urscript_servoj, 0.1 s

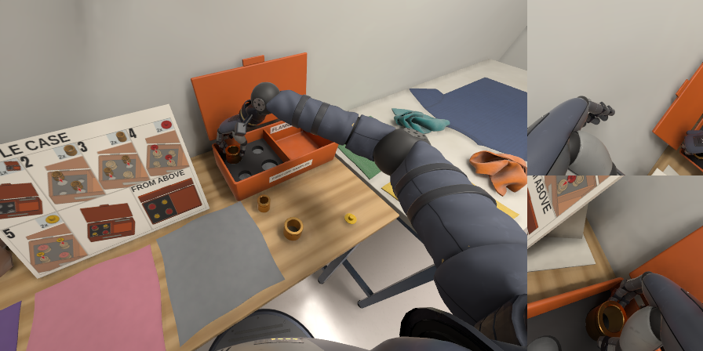R joints 76 19 -76 75 78 -58 -6, 620 18 930, 0 0 -100, 52 85 0, 40, tips 15 17 125, 24 73 126, 8 72 126, -10 43 56, -22 42 50. L joints 133 14 -85 47 90 -98 34, 599 114 1399, 0 0 -100, -100 0 0, 96, tips 15 12 123, 21 -106 124, 4 -106 125, -13 -107 122, -28 -104 102. Torso joints 677. Base. Head -8 50. Camera 126 -11 1384, 64 -9 -77, -14 -99 0
servoj([1.3209, 0.3399, -1.3317, 1.3145, 1.3662, -1.0098, -0.1015]) # right
rq_move(148) # right
set_thumb([0.015, 0.017, 0.125]) # right
set_index([0.024, 0.073, 0.126]) # right
set_middle([0.008, 0.072, 0.126]) # right
set_ring([-0.010, 0.043, 0.056]) # right
set_little([-0.022, 0.042, 0.050]) # right
servoj([2.3154, 0.2359, -1.4920, 0.8198, 1.5717, -1.7111, 0.5879]) # left
rq_move(0) # left
set_thumb([0.015, 0.012, 0.123]) # left
set_index([0.021, -0.106, 0.124]) # left
set_middle([0.004, -0.106, 0.125]) # left
set_ring([-0.013, -0.107, 0.122]) # left
set_little([-0.028, -0.104, 0.102]) # left
set_torso([0.677])
set_base([0.000, 0.000, 0.0000])
set_head([-0.1385, 0.8740])

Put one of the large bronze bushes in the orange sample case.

servoj([1.3194, 0.3341, -1.3320, 1.3007, 1.3661, -1.0085, -0.1053]) # right
rq_move(188) # right
set_thumb([0.020, 0.062, 0.107]) # right
set_index([0.022, 0.050, 0.119]) # right
set_middle([0.006, 0.052, 0.118]) # right
set_ring([-0.011, 0.042, 0.056]) # right
servoj([2.3135, 0.2352, -1.4926, 0.8162, 1.5713, -1.7095, 0.5852]) # left
